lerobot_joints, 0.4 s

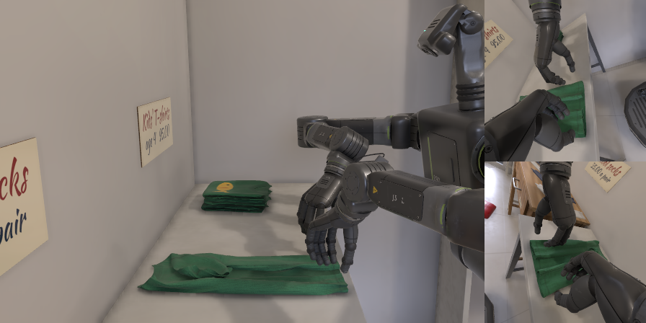R joints 96 31 -88 133 55 -75 65, 375 6 72, 0 0 -100, 76 65 0, 32, tips 15 23 125, 21 70 126, 4 70 126, -13 70 121, -27 72 109. L joints 96 65 -89 134 84 -52 5, 373 136 63, 0 0 -100, -42 91 0, 28, tips 15 -25 124, 21 -68 125, 4 -68 125, -13 -69 122, -27 -71 110. Torso joints 183. Base. Camera 556 998 459, 1 -98 -21, -100 0 -3
{"right_j1.pos": 96.2, "right_j2.pos": 31.1, "right_j3.pos": -88.1, "right_j4.pos": 132.9, "right_j5.pos": 55.1, "right_j6.pos": -74.6, "right_j7.pos": 64.9, "right_grip.pos": 33, "right_thumb_x.pos": 15.1, "right_thumb_y.pos": 23.3, "right_thumb_z.pos": 124.6, "right_index_x.pos": 21.0, "right_index_y.pos": 70.2, "right_index_z.pos": 125.6, "right_middle_x.pos": 4.0, "right_middle_y.pos": 70.4, "right_middle_z.pos": 125.7, "right_ring_x.pos": -12.8, "right_ring_y.pos": 70.4, "right_ring_z.pos": 121.3, "right_little_x.pos": -27.3, "right_little_y.pos": 72.4, "right_little_z.pos": 109.4, "left_j1.pos": 95.7, "left_j2.pos": 64.9, "left_j3.pos": -89.3, "left_j4.pos": 133.7, "left_j5.pos": 84.2, "left_j6.pos": -52.1, "left_j7.pos": 4.7, "left_grip.pos": 29, "left_thumb_x.pos": 15.1, "left_thumb_y.pos": -25.0, "left_thumb_z.pos": 124.0, "left_index_x.pos": 21.0, "left_index_y.pos": -68.2, "left_index_z.pos": 125.4, "left_middle_x.pos": 4.1, "left_middle_y.pos": -68.3, "left_middle_z.pos": 125.1, "left_ring_x.pos": -12.6, "left_ring_y.pos": -68.6, "left_ring_z.pos": 121.5, "left_little_x.pos": -27.3, "left_little_y.pos": -71.1, "left_little_z.pos": 109.6, "t1.pos": 182.7, "forward.pos": 0.0, "left.pos": 0.0, "turn_left.pos": 0.0}

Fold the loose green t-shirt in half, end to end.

{"right_j1.pos": 91.5, "right_j2.pos": 29.6, "right_j3.pos": -91.6, "right_j4.pos": 133.1, "right_j5.pos": 47.1, "right_j6.pos": -75.8, "right_j7.pos": 69.3, "right_grip.pos": 34, "right_thumb_x.pos": 14.9, "right_thumb_y.pos": 22.8, "right_thumb_z.pos": 124.5, "right_index_x.pos": 21.1, "right_index_y.pos": 70.7, "right_index_z.pos": 125.7, "right_middle_x.pos": 4.2, "right_middle_y.pos": 70.0, "right_middle_z.pos": 125.6, "right_ring_x.pos": -12.8, "right_ring_y.pos": 70.5, "right_ring_z.pos": 121.3, "right_little_x.pos": -27.1, "right_little_y.pos": 72.1, "right_little_z.pos": 109.4, "left_j1.pos": 91.2, "left_j2.pos": 65.2, "left_j3.pos": -91.2, "left_j4.pos": 137.3, "left_j5.pos": 67.3, "left_j6.pos": -52.2, "left_j7.pos": 23.8, "left_grip.pos": 30, "left_thumb_x.pos": 15.0, "left_thumb_y.pos": -25.1, "left_thumb_z.pos": 124.0, "left_index_x.pos": 20.9, "left_index_y.pos": -68.1, "left_index_z.pos": 125.4, "left_middle_x.pos": 4.1, "left_middle_y.pos": -68.2, "left_middle_z.pos": 125.1, "left_ring_x.pos": -12.9, "left_ring_y.pos": -68.6, "left_ring_z.pos": 121.5, "left_little_x.pos": -27.2, "left_little_y.pos": -71.3, "left_little_z.pos": 109.7, "t1.pos": 182.7, "forward.pos": -0.2, "left.pos": 0.0, "turn_left.pos": 0.0}
